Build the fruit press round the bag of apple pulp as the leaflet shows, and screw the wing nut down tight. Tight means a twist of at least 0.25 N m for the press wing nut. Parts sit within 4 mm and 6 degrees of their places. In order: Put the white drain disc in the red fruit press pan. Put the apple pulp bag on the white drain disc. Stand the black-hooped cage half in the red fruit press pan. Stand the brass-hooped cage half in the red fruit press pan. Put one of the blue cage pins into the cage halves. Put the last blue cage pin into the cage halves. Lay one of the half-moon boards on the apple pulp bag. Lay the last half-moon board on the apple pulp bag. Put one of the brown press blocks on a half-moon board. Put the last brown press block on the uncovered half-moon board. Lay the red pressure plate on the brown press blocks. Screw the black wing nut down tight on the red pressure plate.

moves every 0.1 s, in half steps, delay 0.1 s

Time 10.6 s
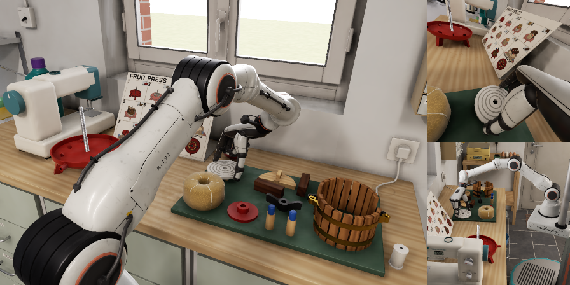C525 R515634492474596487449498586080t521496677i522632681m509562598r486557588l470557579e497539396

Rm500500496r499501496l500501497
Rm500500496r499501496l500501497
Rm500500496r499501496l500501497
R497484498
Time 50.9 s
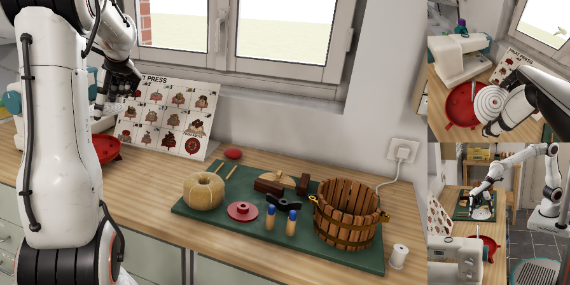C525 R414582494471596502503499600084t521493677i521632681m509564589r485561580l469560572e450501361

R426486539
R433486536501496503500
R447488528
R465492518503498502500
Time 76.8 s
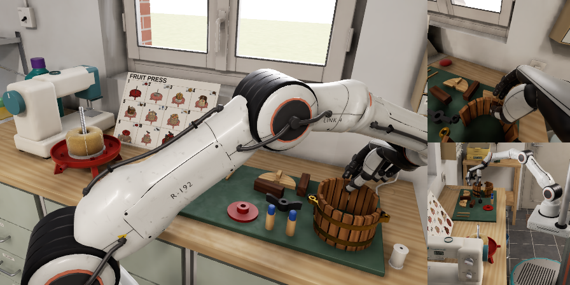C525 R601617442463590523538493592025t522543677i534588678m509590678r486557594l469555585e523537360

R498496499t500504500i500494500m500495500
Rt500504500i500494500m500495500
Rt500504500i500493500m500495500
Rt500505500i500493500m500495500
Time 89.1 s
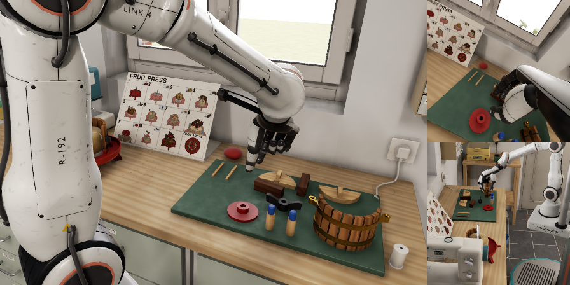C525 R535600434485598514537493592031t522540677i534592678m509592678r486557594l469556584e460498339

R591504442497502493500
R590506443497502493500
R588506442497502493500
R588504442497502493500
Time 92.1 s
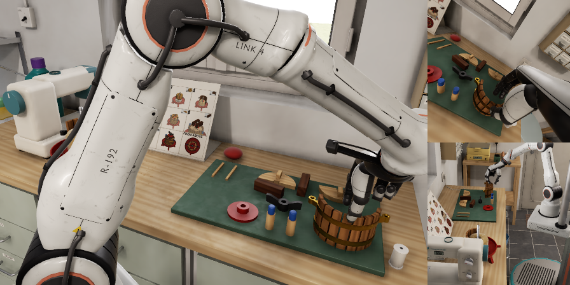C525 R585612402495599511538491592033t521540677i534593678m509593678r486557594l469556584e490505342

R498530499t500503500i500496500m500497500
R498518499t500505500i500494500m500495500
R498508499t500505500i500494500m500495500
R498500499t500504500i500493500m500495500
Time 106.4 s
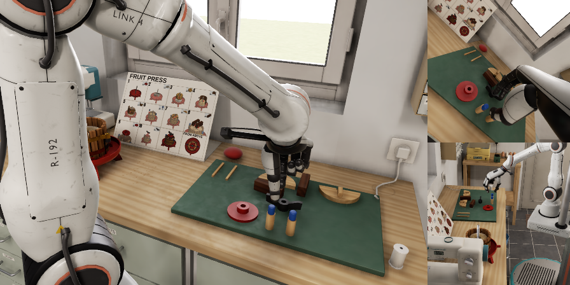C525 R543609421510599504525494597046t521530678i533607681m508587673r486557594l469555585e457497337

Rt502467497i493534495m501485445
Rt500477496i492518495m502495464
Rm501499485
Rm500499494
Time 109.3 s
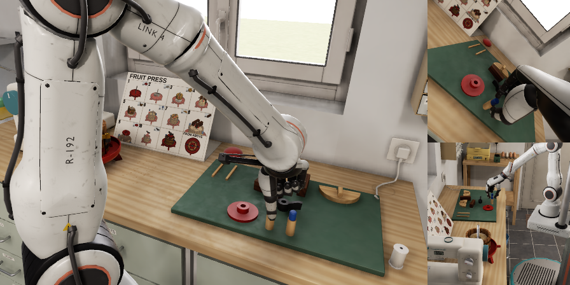C525 R543623420510599504525494597013t521540677i522585679m509562605r486557594l469555585e464498341

Rt500505500i501493500
R499498497t500505500i501493500
Rt500505500i500496499
Rt500502499i501494498
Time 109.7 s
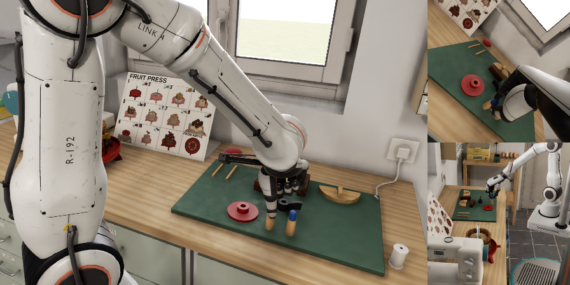C525 R543623420510599504525494597005t521545677i523580679m508562605r486557594l469555585e464498341

Rt501507498i502489496m500500498r500500498l501501498
Rt501513496i503483494m501500495r500500496l501501496
Rt501515496i503482494r500500496
Rm500500495r500500496l501501496
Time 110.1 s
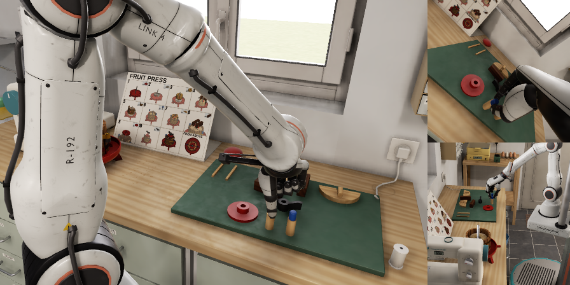C525 R543623420510599504525494597004t521546676i523579679m509562601r486557590l470556581e464498341

Rm500500496r500500496l501501497
Rm500500496r500500496l501501497
Rm500500496r499501496l500501497
R499494497m500500496r499501496l500501497
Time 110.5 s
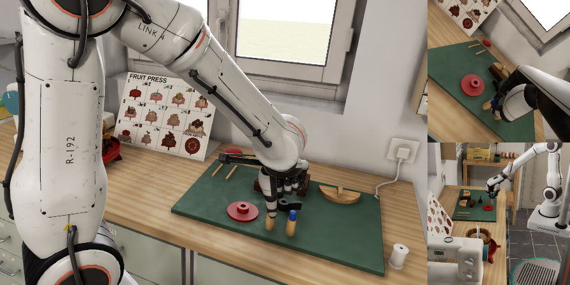C525 R543623420510599504525494597004t521546676i523579679m509563596r486557585l470558577e464498341

R499468497m500500496r500501496l500501497
R496440500m500500496r500501497l500501497
R483422508
R466422521t502514496m500501497r499502498
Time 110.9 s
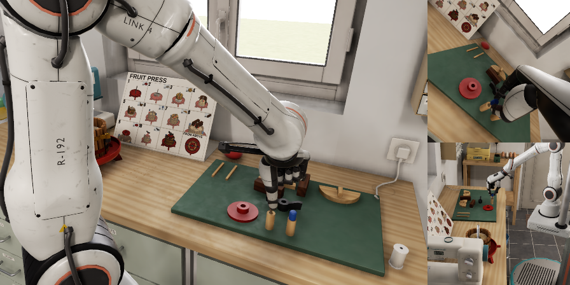C525 R541612421510599504525493597004t521546676i523578679m509563591r486558581l469559573e457497337

R437444536
R414472550
R406486556
R407486557
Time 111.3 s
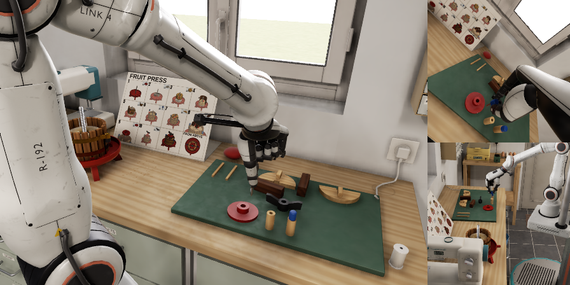C525 R525604431511599504525494597004t521545676i523578679m509564589r486560580l469559573e449497330

R406486556
R404486555
R404484555t503515496i502484494r500502499
R406484556
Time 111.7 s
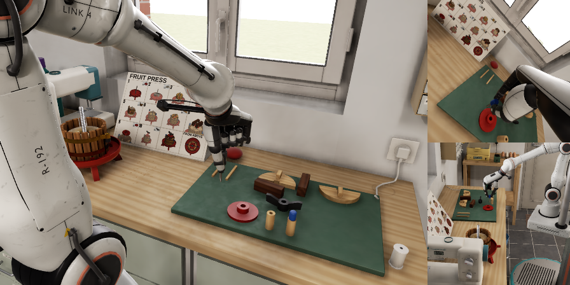C525 R505601443511599503525494597004t521545676i523578679m509564589r486560580l469559573e448498325

R404484558
R406486556
R407486555
R406488556
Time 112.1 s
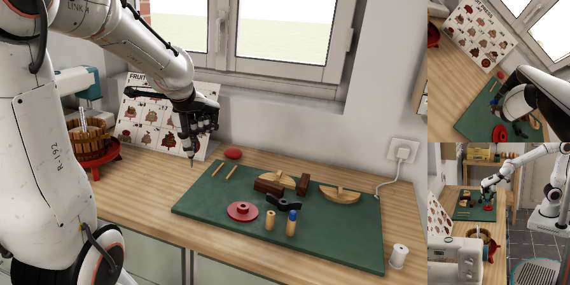C525 R484598456511599504525494597004t521545677i523577678m509564589r486561579l469559573e452497327

R406488556
R407488555
R407486555
R407486555
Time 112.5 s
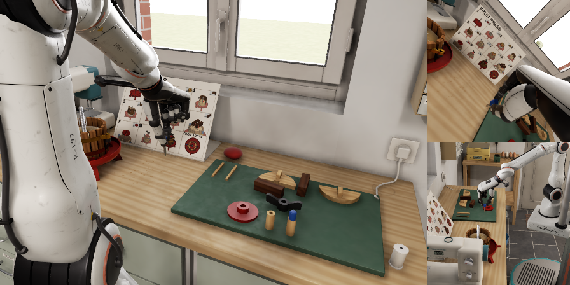C525 R463595469511599504525493597004t521545677i523577678m509564589r486561579l469559573e453497337

R407486555502498501500
R407486555
R409486554
R409486554
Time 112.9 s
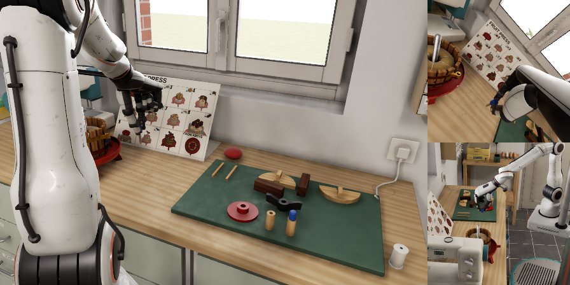C525 R442592482511599504525493597004t521545677i523577678m509564589r486561579l469559573e451498349

R408486556
R409486554
R417488549
R426488543
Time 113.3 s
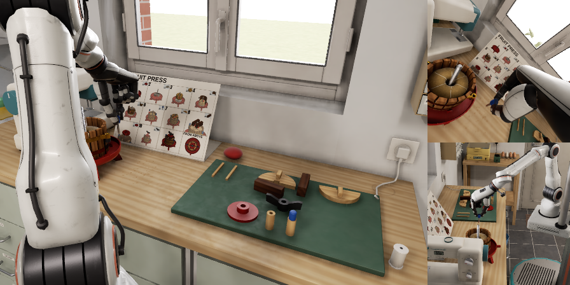C525 R423590494511599504525493597004t521545677i523577678m509564589r486561579l469559573e444502363

R448490531
R468492518502498501500
R487496506
Rt502511497i501490497l500500499
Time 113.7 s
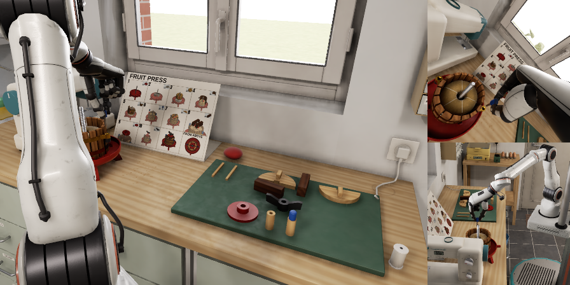C525 R414589499511599504524493597004t521545677i523577678m509564589r486561579l469559573e440505368

Rt502507498i501494498
Rm500500501l501500500
R501498498r500500501l501500501
hold
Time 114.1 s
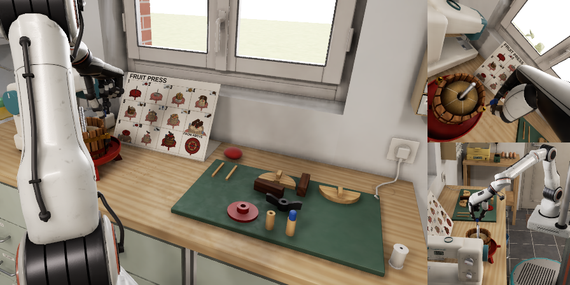C525 R414589499511599505524493597005t522545676i523578679m509564590r486561580l469559573e440505368

hold
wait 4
R506508494498500503500
R511520490497500505500
R510522492
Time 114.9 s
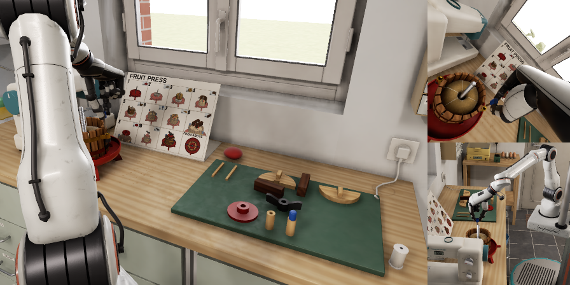C525 R415591498509600503524495597005t522545676i523578679m509564590r486561580l469559573e441505368

R505518496
R501518498
R500520500
R500524500
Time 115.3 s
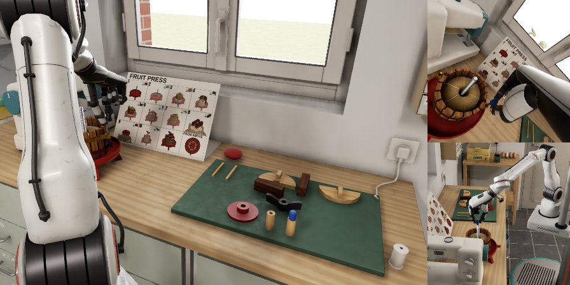C525 R415596498508600503524495597005t522545676i523578679m509564590r486561580l469559573e441505369

R501526498
R501532498
R501530498t500507498m500500501
R500520496
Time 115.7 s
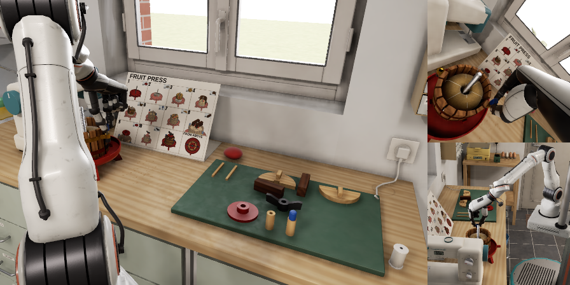C525 R415603498508600503524495597005t522545676i523578679m509564590r486561580l469559573e440506371

hold
hold
R501498498
hold
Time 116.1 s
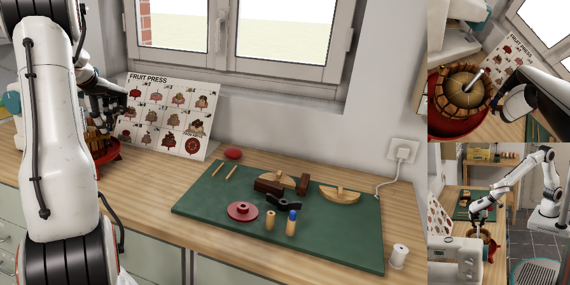C525 R415603498508600503524495597005t522545676i523578679m509564591r486561580l469559573e440506371

hold
hold
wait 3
R499498497
hold
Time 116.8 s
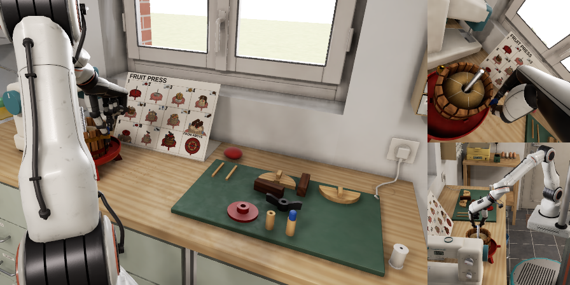C525 R415603498508600503524495597005t522545676i523578679m509564591r486561580l469559573e440506371

hold
hold
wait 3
R500496496t500503499i501496499
Rt501500500i500499500
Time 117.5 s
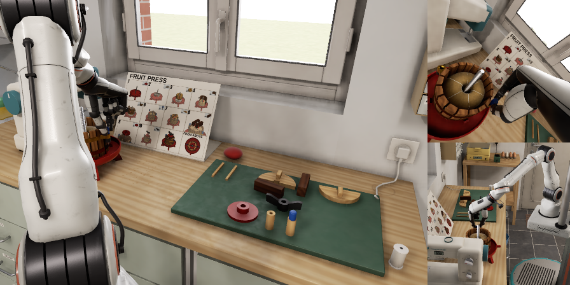C525 R415603498508600503524495597005t522545676i523579679m509564591r486561580l469559573e440506371

R501494498t500499500i500501500
R501494498t500498500i500502500
R501492498t500498500i500502500
R501486498t500497500i499503500
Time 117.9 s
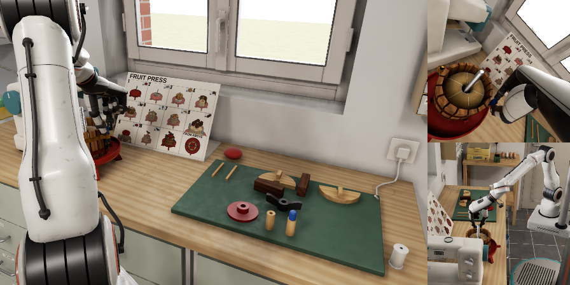C525 R415602498508600503524495597008t522543676i523580679m509564591r486561580l469559573e440506371

R501464498t500493500i498512499m500500503r500497504l501498503
R509446494t500495500m500496506r500499505l501497505
R539456475t500499500m500497507r500500506l501496505
R573482456m500500504r500499504l500499506
